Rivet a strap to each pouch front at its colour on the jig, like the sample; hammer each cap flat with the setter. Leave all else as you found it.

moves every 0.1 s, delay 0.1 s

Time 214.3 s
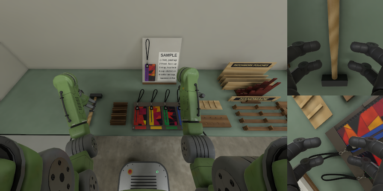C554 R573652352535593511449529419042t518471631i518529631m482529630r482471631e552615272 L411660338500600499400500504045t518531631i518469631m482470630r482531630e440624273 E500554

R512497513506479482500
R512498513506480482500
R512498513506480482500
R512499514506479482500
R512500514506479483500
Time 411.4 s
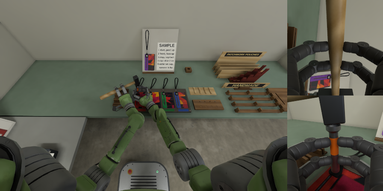C554 R489659380442498582582500558008t518487630i518510630m482511630r482488631e547630261 L462637366451501587490401495017t519517629i518485630m482484630r482514629e454641246 E500554

L501543498493500513500i500530477m500531476r500475480
L500568498489500519500m500527478r500472478
L499456499508500486500
L499439499509500481500
L500543498493500513500m500531476r500475480
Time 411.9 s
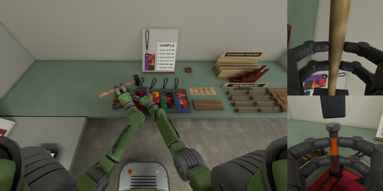C554 R489659380442498581582501558008t518487630i518510630m482511630r482488631e547630261 L462630366451501587483402491017t519517629i518485630m482484630r482513629e454641246 E500554

L500568499489500519500m500527479r500472479
Rt500507497i501486491m501484489r501516491 L500457500508500486500
L500440499510500482500
L500544498493500513500m500531476r500475480
L500568498489500519500m500527478r500471478
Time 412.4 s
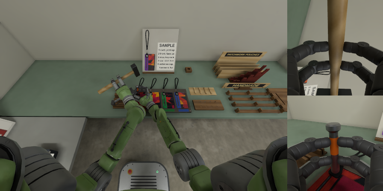C554 R489660380442498582582501558008t518487630i518510630m482511630r482488631e546630261 L462623366451500587477404487017t519517629i518484630m482487629r482516629e454640247 E500554

L499456500507500486500
L500439499509501481500
L500542498493500513500m500531476r500475480
L500568498489500519500m500527478r500472478
L499457500508500486500
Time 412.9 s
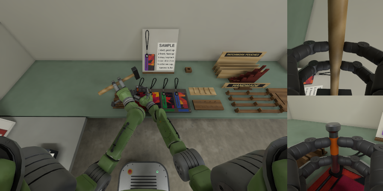C554 R489660380442498582582501558008t518487630i518510630m482511630r482488631e546630261 L462634367451501587488401494017t519517629i518485629m482486629r482515629e454641246 E500554

L500440499510500481500
L500543498493500513500m500531477r500475481
L500568498489500519500m500527479r500472479
L499456500508500486500
L500440500509500482500
